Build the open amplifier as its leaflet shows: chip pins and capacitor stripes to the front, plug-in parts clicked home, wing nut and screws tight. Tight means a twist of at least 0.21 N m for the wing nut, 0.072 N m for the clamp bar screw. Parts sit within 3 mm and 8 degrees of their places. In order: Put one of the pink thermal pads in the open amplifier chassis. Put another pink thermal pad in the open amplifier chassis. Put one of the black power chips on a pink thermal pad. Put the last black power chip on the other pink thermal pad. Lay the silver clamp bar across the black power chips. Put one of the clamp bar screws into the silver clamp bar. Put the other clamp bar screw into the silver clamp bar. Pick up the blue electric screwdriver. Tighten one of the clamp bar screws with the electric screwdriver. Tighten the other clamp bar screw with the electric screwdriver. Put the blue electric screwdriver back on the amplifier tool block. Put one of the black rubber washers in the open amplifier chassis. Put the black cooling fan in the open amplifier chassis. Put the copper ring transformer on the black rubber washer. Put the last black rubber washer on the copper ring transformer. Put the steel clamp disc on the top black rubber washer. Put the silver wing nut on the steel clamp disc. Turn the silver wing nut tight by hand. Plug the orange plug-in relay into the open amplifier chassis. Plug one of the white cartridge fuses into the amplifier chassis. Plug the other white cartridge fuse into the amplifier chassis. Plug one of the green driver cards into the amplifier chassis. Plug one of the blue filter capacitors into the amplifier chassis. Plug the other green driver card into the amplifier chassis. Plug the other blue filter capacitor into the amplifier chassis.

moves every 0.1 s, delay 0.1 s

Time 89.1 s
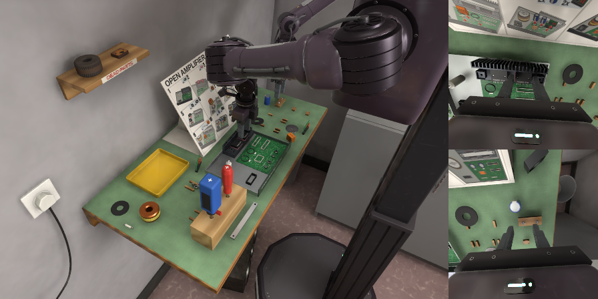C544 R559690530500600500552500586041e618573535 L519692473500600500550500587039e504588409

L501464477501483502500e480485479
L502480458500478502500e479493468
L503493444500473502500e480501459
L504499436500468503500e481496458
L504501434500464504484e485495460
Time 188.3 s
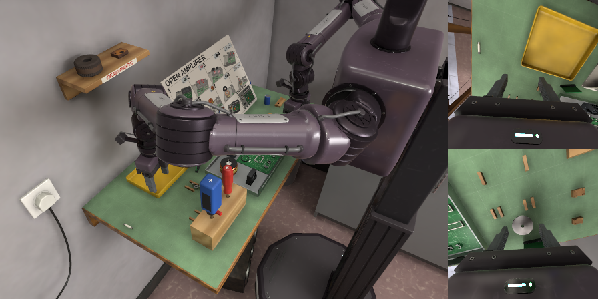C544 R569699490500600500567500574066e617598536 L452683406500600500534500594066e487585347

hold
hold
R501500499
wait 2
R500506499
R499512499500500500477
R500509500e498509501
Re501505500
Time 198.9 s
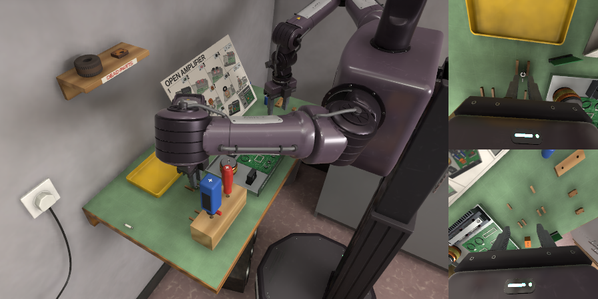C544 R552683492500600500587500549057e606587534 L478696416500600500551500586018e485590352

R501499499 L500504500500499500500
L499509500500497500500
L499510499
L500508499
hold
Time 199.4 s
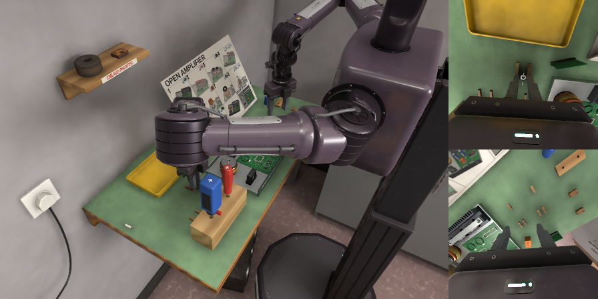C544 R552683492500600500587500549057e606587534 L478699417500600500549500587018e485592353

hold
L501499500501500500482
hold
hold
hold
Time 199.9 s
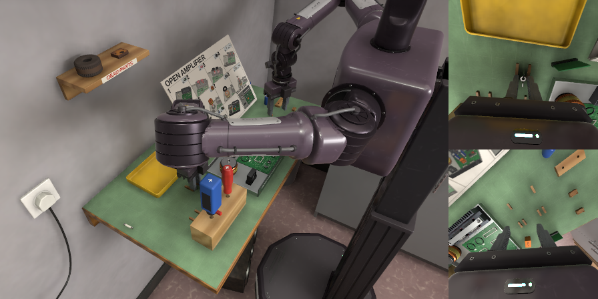C544 R552683492500600500587500549057e606587534 L478700417500600500549500587018e485593353

hold
hold
hold
hold
R507501491499500499479 L501487499499499500500e501491501
R514504481497500498500 L502475500499497500500e502485499
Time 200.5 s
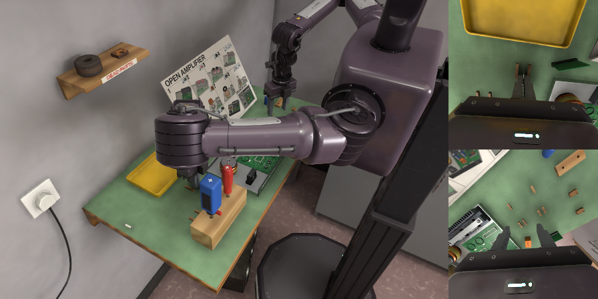C544 R552683492500600500587500549057e606587534 L478700417500600500549499587002e485593353

R522506472495500497500 L512470506500495501500
R526508466493500496500 L524471514500493500500
R524511468493500496500 L536478522500490500500
R519514474494500497500e492507500 L543486528500489500500
R512515485 L543494528499491500500
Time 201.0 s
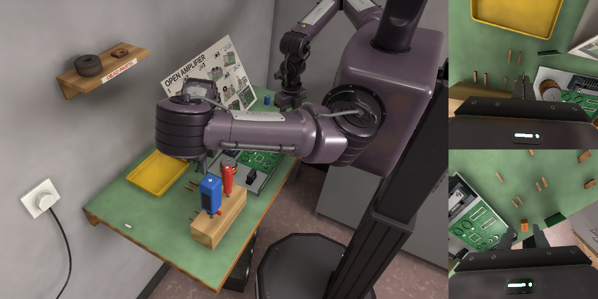C544 R562687477506599490587500549036e604591534 L487687422500600500538500592002e485587355

R505513494 L537497524500493500500
R502509497499500500500 L528499517
R501504498 L520499511500499499500
R501501499 L511499505
R500500499 L504499501
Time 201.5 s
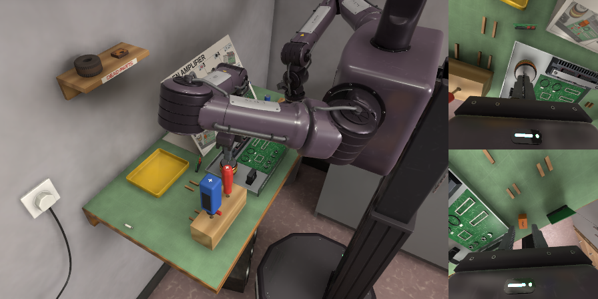C544 R565693473507599487587500549036e601594534 L505685434500600500528500596002e485587369

hold
hold
hold
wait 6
L500501499
L499503499
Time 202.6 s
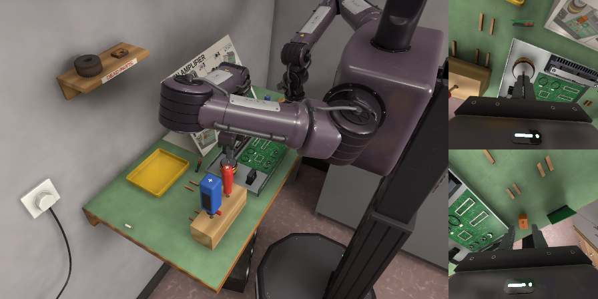C544 R565693473507599487587500549036e601594534 L506685434500600500528500596002e485587370

L499504500
L500504500
L501499499
hold
hold
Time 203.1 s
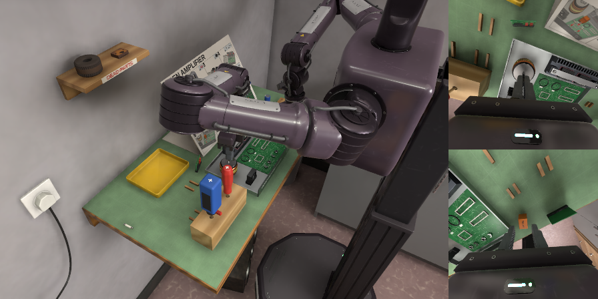C544 R565693473507599487587500549036e601594534 L506686434500600500528500596002e485588370

hold
hold
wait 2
L500500500
L499501500
L499502500
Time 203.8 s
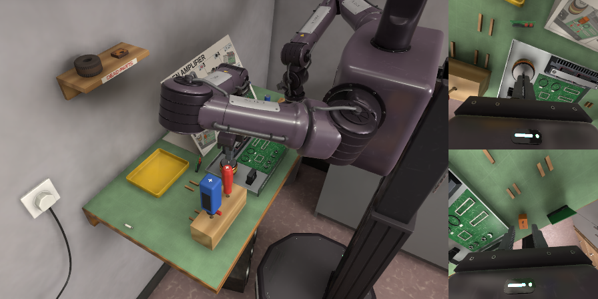C544 R565693473507599487587500549036e601594534 L506686434500600500528500596002e485588370

L499501499
hold
L500501498
L502501498
L503501498
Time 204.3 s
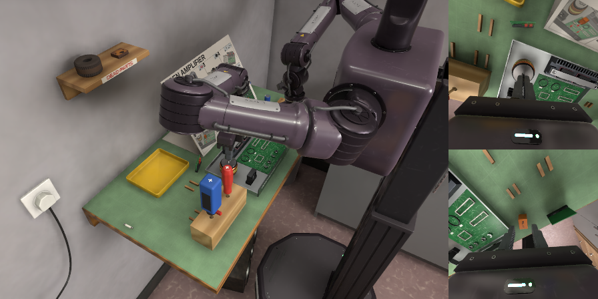C544 R565693473507599487587500549036e601594534 L505686434500600500528500596002e485588370

hold
L503501499500500500500
hold
L501501500
L500501500
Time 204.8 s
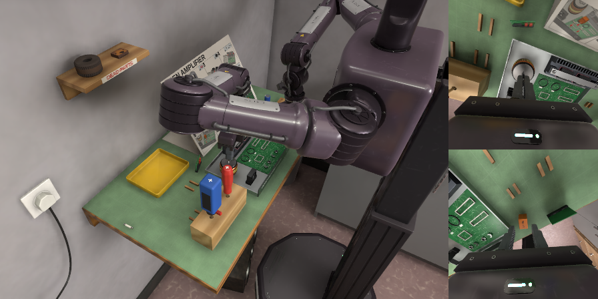C544 R565693473507599487587500549036e601594534 L506686434500600500528500596002e485588370

L499501500
hold
L500501499
L501501498
hold
hold
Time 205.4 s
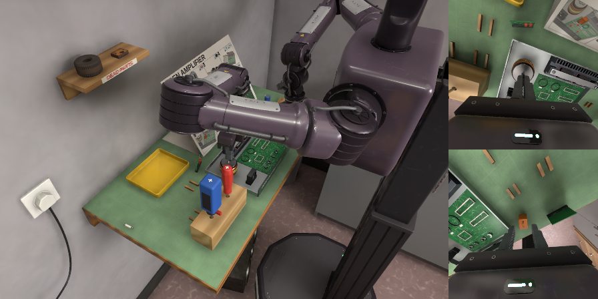C544 R565693473507599487587500549036e601594534 L506686434500600500528500596002e485588370

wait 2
L501501497
L503502497
hold
L503501499
L502501500
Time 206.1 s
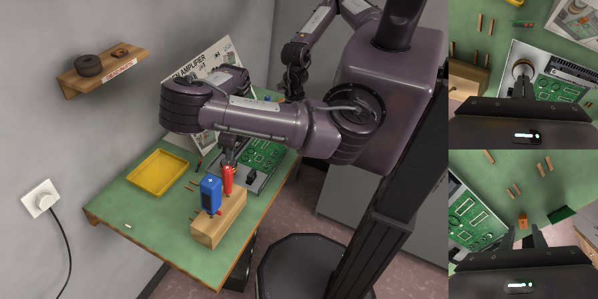C544 R565693473507599487587500549036e601594534 L506686434499600500528500596002e485588370

L500501500
L499501500
L498502500
L497501499
L498501498
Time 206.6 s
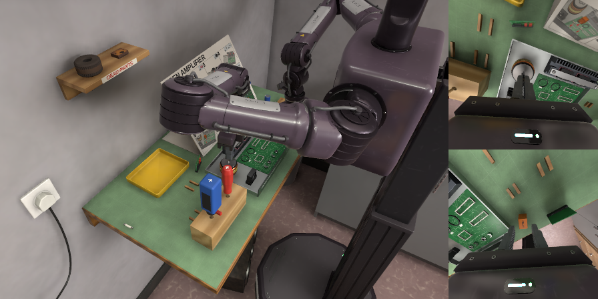C544 R565693473507599487587500549036e601594534 L506686434500600500528500596002e485588370

hold
L502501497
hold
hold
L502501499
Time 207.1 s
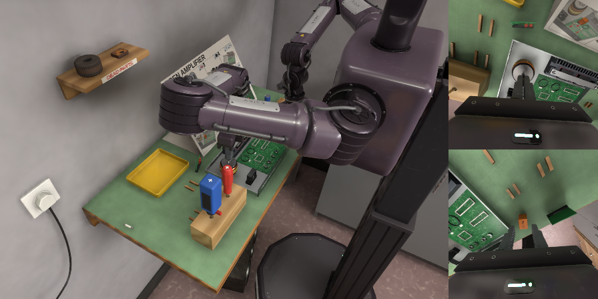C544 R565693473507599487587500549036e601594534 L505686434500600500528500596002e485588370

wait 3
L502501498
hold
L503501498
L504501499
L503501501
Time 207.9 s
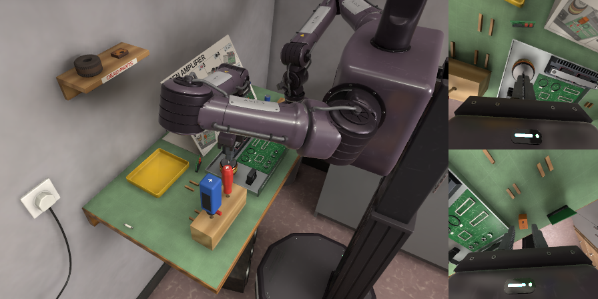C544 R565693473507599487587500549036e601594534 L506686434499600500528500596002e485588370

L501501502
L499501501
L497501500
L497501498
L498501496
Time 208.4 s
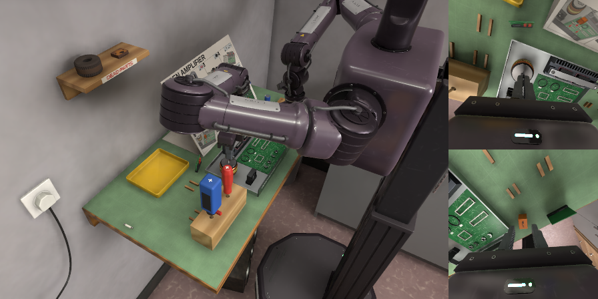C544 R565693473507599487587500549036e601594534 L505686435500600500528500596002e485588371

L500501495
L502501495
L503501496
L504501498
hold
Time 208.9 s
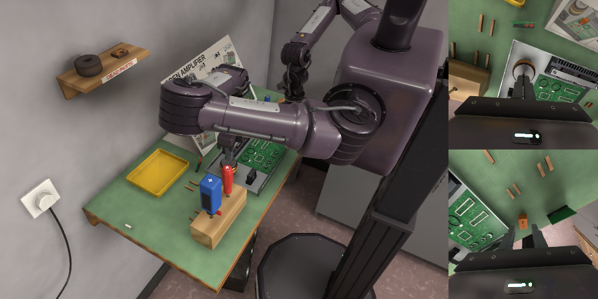C544 R565693473507599487587500549036e601594534 L505686434500600500528500596002e485588369

L501501500
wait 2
L500501500
L500500500
L500499500
L499498500
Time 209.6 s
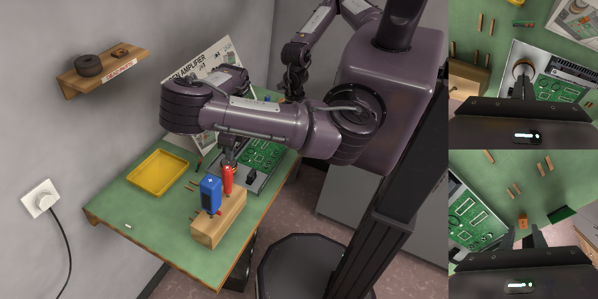C544 R565693473507599487587500549036e601594534 L506686434500600500528500596002e485588370

L498498500
L498500500
L499502500
L500503499
L501503499
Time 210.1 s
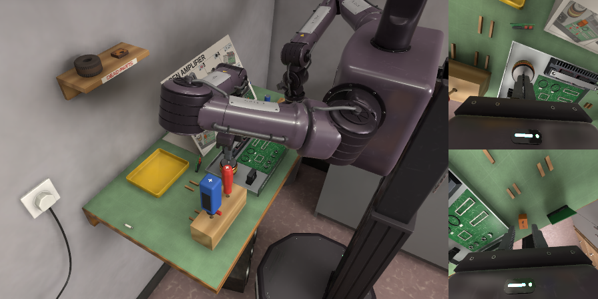C544 R565693473507599487587500549036e601594534 L505686435500600500528500596002e485588370

L501504499
L501504499
hold
hold
L500501500500521500500
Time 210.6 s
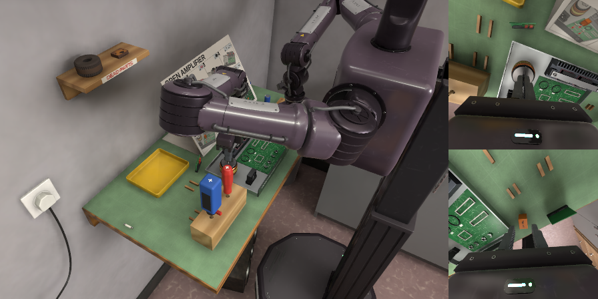C544 R565693473507599487587500549036e601594534 L505688434500600500528500596002e484589370

L500501500500542500500
L500501500501549500500e502490504
L500501500501550500500
L500501499500550500500
L500501499500550500500
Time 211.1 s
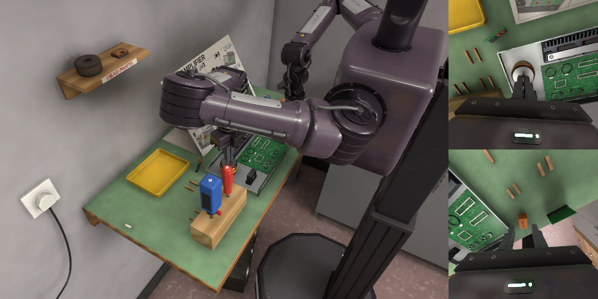C544 R565693473507599487587500549036e601594534 L505688434500600500583500556002e485585372

L500501499500550500500e503490506
L500501499500550500500
L500501499500550500500
L500501499500550500500e504489507
L500501499500550500500
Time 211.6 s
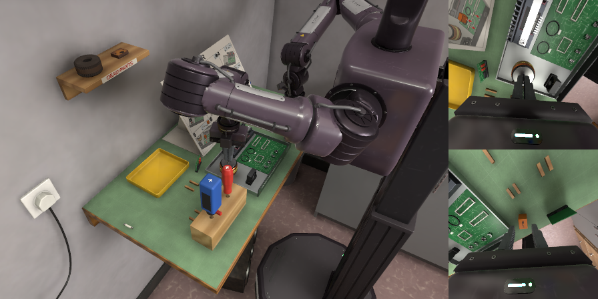C544 R565693473507599487587500549036e601594534 L505688435500600500594500466002e487580374

L500501499500546500536
L500500499500529500500
hold
L500499499
hold
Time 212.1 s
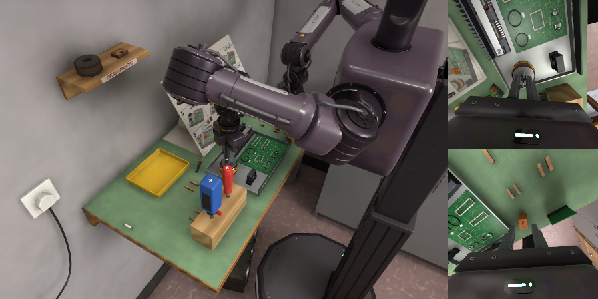C544 R565693473507599487587500549036e601594534 L505688435500600500556500417019e489576376

hold
L501499499
hold
hold
L509500500500494500500
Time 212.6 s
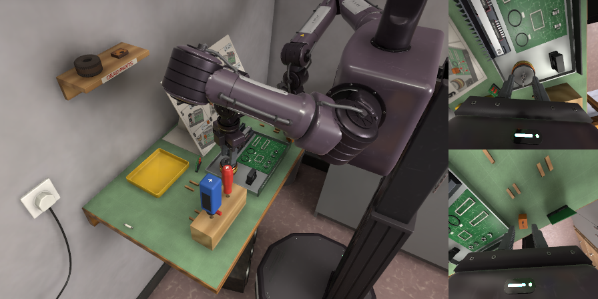C544 R565693473507599487587500549036e601594534 L505688435500600500556500417038e489576376

L518500500500488500500
L520500500501485500500
L517499499501485500500
L512499496500485500500
L509500493500485500500e500501500
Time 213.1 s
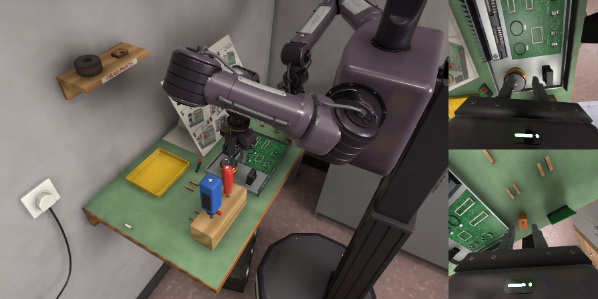C544 R565693473507599487587500549036e601594534 L512688435500600500574501433038e488577377

L506500489500485500500
L502500487500485500500
L498500486500485500500
L495500487500485500500
L492500489499485500500
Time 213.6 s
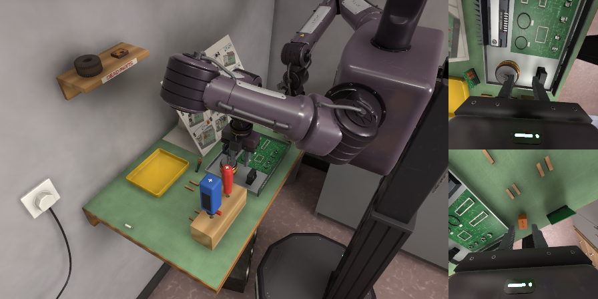C544 R565693473507599487587500549036e601594534 L513688430500600500590501456038e487578373

L490500494500485500500
L489500500500485500500
L490499504500485500500
L491499509500485500500
L492499513500485501500
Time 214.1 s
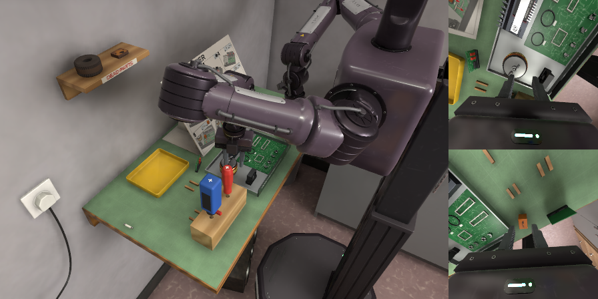C544 R565693473507599487587500549036e601594534 L508688429500600500599500484038e486580369

L495500516500485501500
L498500519500485500500
L502499519500486500500
L505499516500486501500
L508500512501485500500
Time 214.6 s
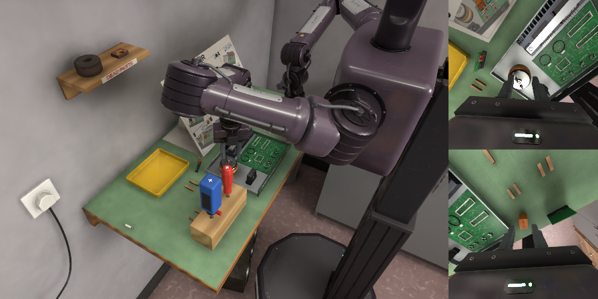C544 R565693473507599487587500549036e601594534 L507688438500600499599500513038e486583376

L510500508501485500500
L511499504500485500500e501502508
L512499500500486500500e501502506
L512499495500486500500e499503499
L510500490500485500500e498504495
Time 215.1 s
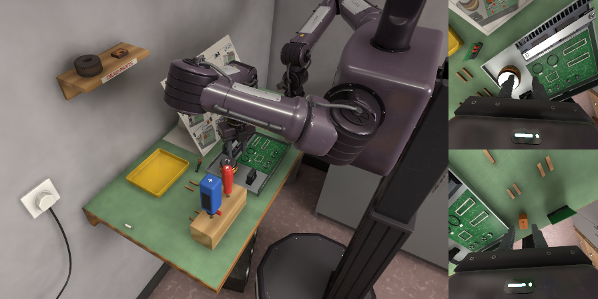C544 R565693473507599487587500549036e601594534 L512688441500600500592500540038e487585381

L507500487500485500500
L505500486500485500500
L500500488500485500500
L495500489500485500500
L491500492500485500500
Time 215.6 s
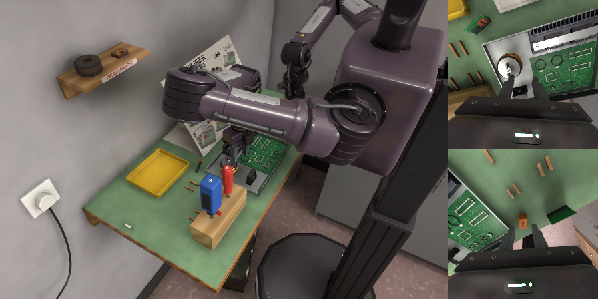C544 R565693473507599487587500549036e601594534 L514688436500600500576500565038e486586376

L488500494500485500500
L484500498500485500500
L483500502500485500500
L483499507500485501500
L484499510500485501500
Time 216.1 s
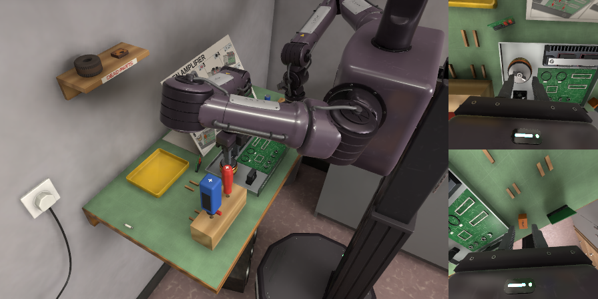C544 R565693473507599487587500549036e601594534 L507688435500600500555500584038e485588372

L487499512500485500500
L492500512500486500500
L498499512500486500500e502501514
L502499511500485500500
L506499510501485501500
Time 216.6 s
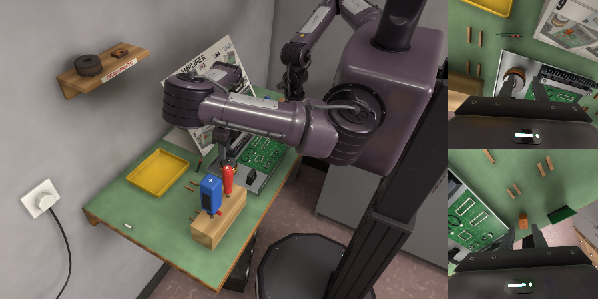C544 R565693473507599487587500549036e601594534 L502688442500600499529501596038e485590376

L509499508501485501500
L513499504501486500500
L514500499500485500500e501498505
L513500496500485500500e501493503
L511499493500485500500e500494498
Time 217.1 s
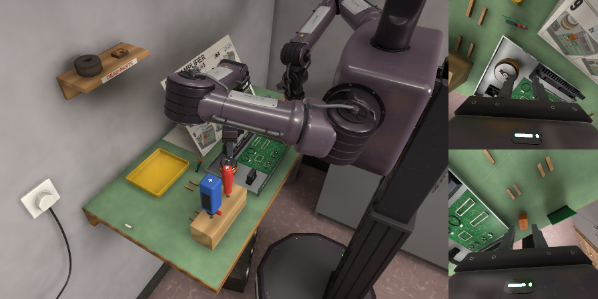C544 R565693473507599487587500549036e601594534 L507688444499600500500500600038e486591380

L507499490500485500500
L503500488500487500500
L501500491500492499500
hold
hold
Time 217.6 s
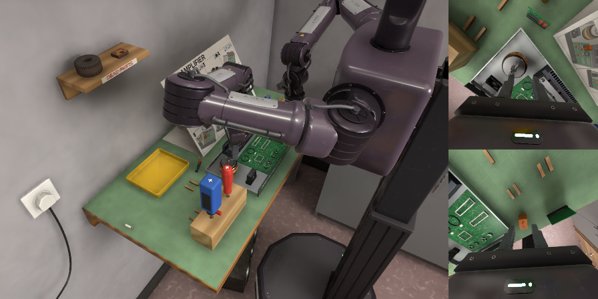C544 R565693473507599487587500549036e601594534 L509688441500600500479500598038e485590377

L501499498500500500500
L500499497500499500500
L497500493500494500500
L493500488500488500500
L489500486500485500500
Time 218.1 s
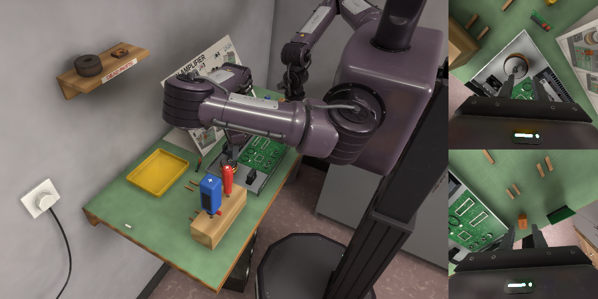C544 R565693473507599487587500549036e601594534 L508688439500600500472500596038e485590376

L485500488500485500500
L482500490499485500500
L482499494499485500500
L485499499500485500500
L488500502500485501500
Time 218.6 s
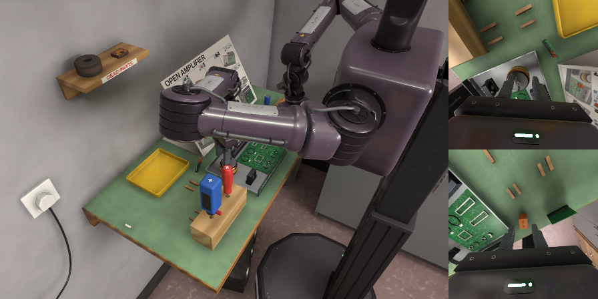C544 R565693473507599487587500549036e601594534 L499688435500600500446500584038e484592369

L491500506500485501500e500500506
L494499509501485500500e502495512
L498499512501485500500e502493514
L503499511500486501500e501497513
L508499510500486501500e501502513
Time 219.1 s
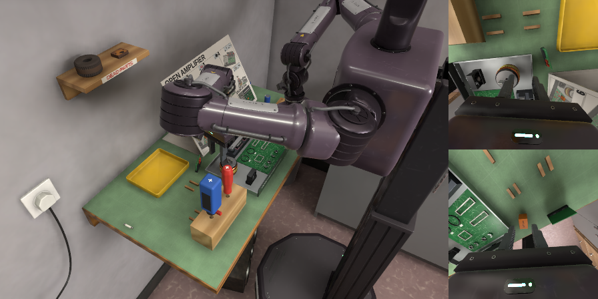C544 R565693473507599487587500549036e601594534 L496688439500600500424500565038e484590372

L511499509501485500500e501504510
L512499505501485500500
L512499500500485500500
L511500495500485500500e500497500
L510500491500485500500e500493497
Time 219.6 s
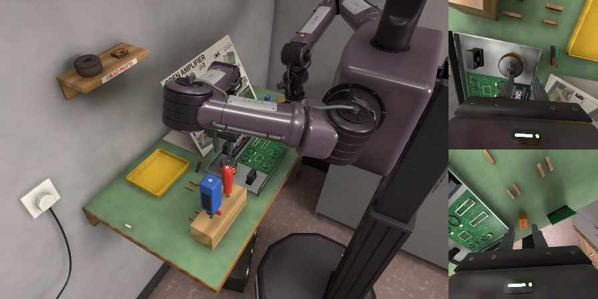C544 R565693473507599487587500549036e601594534 L501688442499600500409500541038e485592376

L508499486500485500500e500495493
L505499483500485499500
L501500481500485499500
L498500479500486500500
L495500480499486500500
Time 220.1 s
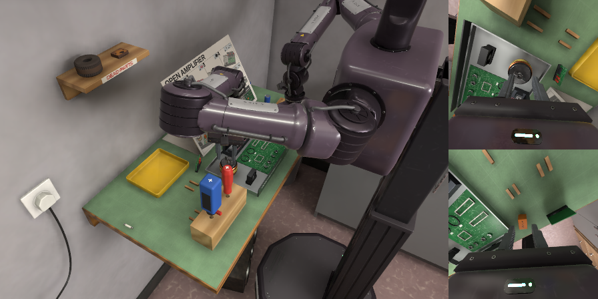C544 R565693473507599487587500549036e601594534 L503688435500600500401500513038e484590370

L494500485500486500500
L497500492500491500500
L500499499
L505499506
L509499510
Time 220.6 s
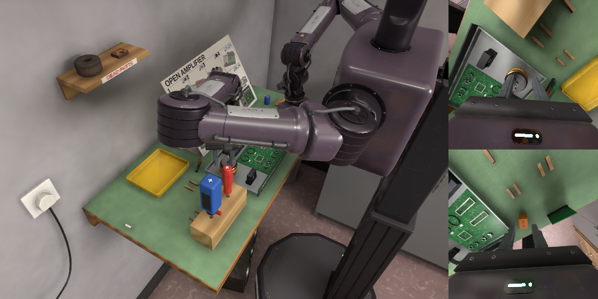C544 R565693473507599487587500549036e601594534 L501688430500600500400500497038e484591364

L509499510
L508500509
L506500505
hold
hold
